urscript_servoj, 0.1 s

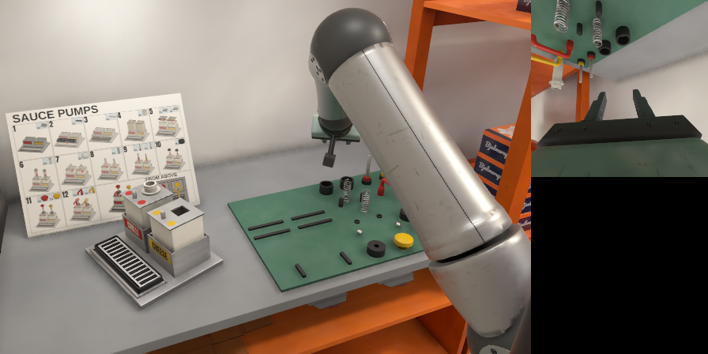R joints -19 45 -38 95 14 0 20, 735 -171 985, 66 -43 -62, 55 84 0, 48. Torso joints 519. Camera -176 382 1458, 81 -32 -48, -37 -93 -1
servoj([-0.3262, 0.7796, -0.6684, 1.6587, 0.2502, 0.0085, 0.3415])
rq_move(144)
set_torso([0.519])

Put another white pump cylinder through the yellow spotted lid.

servoj([-0.3614, 0.8948, -0.8232, 1.6058, 0.3366, 0.0425, 0.4320])
